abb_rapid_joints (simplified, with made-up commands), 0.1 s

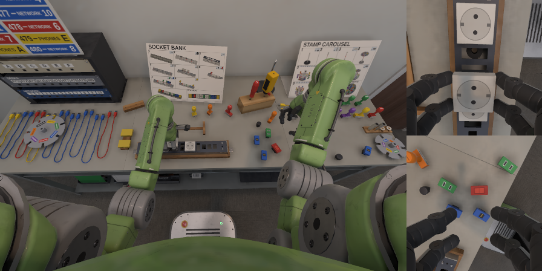R joints 23 -17 89 43 114 154 -112, 463 -360 221, 0 0 -100, -92 -40 0, 38, tips 18 -27 146, 18 27 146, -18 27 147, -18 -27 146. L joints -9 -23 68 61 49 -133 58, 458 134 96, 0 0 -100, -100 0 0, 44, tips 19 29 146, 18 -30 146, -18 -30 146, -18 29 146. Torso joints 746. Base. Camera 99 -2 795, 49 -1 -87, -2 -100 0
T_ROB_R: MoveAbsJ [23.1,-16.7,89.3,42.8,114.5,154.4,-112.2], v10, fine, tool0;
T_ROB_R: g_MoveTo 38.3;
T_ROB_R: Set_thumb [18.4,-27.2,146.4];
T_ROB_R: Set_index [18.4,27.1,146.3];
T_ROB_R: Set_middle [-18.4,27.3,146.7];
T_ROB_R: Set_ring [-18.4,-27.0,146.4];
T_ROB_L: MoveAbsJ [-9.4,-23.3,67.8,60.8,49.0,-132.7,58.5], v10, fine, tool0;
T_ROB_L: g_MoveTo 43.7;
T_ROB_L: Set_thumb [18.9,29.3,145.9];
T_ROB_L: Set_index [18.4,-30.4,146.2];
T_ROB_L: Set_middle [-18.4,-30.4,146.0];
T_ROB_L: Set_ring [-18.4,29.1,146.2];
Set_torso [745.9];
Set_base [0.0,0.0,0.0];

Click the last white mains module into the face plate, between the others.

T_ROB_R: MoveAbsJ [23.1,-16.6,89.2,42.7,114.5,154.4,-112.2], v10, fine, tool0;
T_ROB_R: g_MoveTo 38.6;
T_ROB_R: Set_thumb [18.4,-27.3,146.4];
T_ROB_R: Set_index [18.4,27.4,146.3];
T_ROB_R: Set_middle [-18.4,27.7,146.5];
T_ROB_R: Set_ring [-18.4,-27.3,146.5];
T_ROB_L: MoveAbsJ [-9.3,-22.9,66.2,60.9,47.9,-131.1,57.3], v80, fine, tool0;
T_ROB_L: g_MoveTo 28.1;
T_ROB_L: Set_thumb [18.9,18.2,142.9];
T_ROB_L: Set_index [18.4,-12.4,141.2];
T_ROB_L: Set_middle [-18.4,-11.5,141.0];
T_ROB_L: Set_ring [-18.4,10.1,141.2];
Set_base [0.0,-0.1,0.0];
